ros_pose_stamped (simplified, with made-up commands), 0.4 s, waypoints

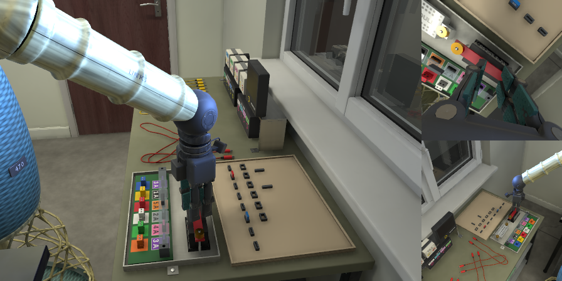R 671 -44 106, 0 0 -100, 62 -79 0, 30. Base. Camera 804 -604 620, -15 84 -51, 98 18 0
pose: {position: {x: 0.6712, y: -0.0444, z: 0.1056}, orientation: {x: 0.945, y: 0.326, z: -0.001, w: 0.002}}
gripper: {position: 0.0298}
base: {forward: 0.0000, left: 0.0000, turn_left: 0.000}

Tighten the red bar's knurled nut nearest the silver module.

pose: {position: {x: 0.6651, y: -0.0270, z: 0.1058}, orientation: {x: 0.750, y: 0.661, z: -0.004, w: 0.000}}
base: {forward: 0.0001, left: 0.0000, turn_left: 0.000}
